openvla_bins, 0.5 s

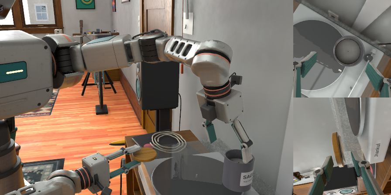R -41 200 909, 77 -21 61, 1 95 31, 45. L 224 136 730, 29 84 47, 52 27 -81, 112. Camera 601, -1 -95 -31

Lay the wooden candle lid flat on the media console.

128 128 128 128 128 128 1 129 129 127 128 128 128 199
